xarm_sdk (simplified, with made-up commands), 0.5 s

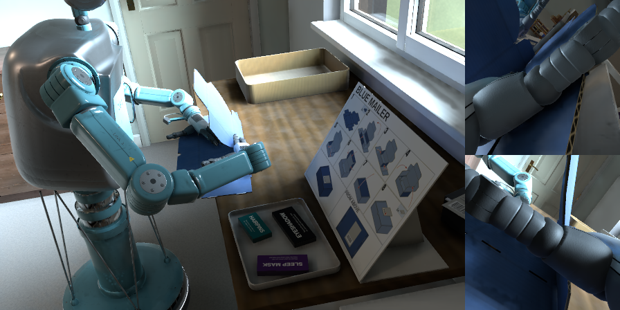R 469 -119 760, -15 37 -91, 9 93 36, 96, tips 122 2 32, 24 152 85, 4 153 102. L 383 142 695, 20 -33 -92, -47 80 -38, 96, tips 122 -4 27, 27 -147 92, 7 -158 97. Base. Camera 415 -1221 1457, 3 86 -50, 99 -10 -10
right.set_servo_cartesian([468.8, -119.2, 759.5, 158.2, -10.1, 178.5])
right.set_gripper_position(850)
right.move_thumb(122.2, 1.5, 31.8)
right.move_index(23.9, 151.8, 85.0)
right.move_middle(4.2, 153.4, 102.2)
left.set_servo_cartesian([383.3, 142.5, 694.6, -157.4, 0.2, -149.7])
left.set_gripper_position(850)
left.move_thumb(122.3, -3.5, 26.8)
left.move_index(27.3, -147.3, 92.0)
left.move_middle(6.8, -157.7, 96.5)
base.move(0.0, 0.0, 0.0)

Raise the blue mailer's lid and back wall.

right.set_servo_cartesian([460.6, -119.6, 751.8, 158.2, -10.1, 179.0])
right.move_thumb(122.0, 0.4, 31.1)
right.move_index(31.4, 136.7, 104.1)
right.move_middle(3.9, 153.0, 102.0)
left.set_servo_cartesian([382.8, 144.5, 686.9, -159.9, -0.2, -149.6])
left.move_thumb(122.0, -1.3, 30.6)
left.move_index(25.0, -138.0, 103.1)
left.move_middle(3.9, -151.2, 104.8)
base.move(0.1, -0.2, 0.0)
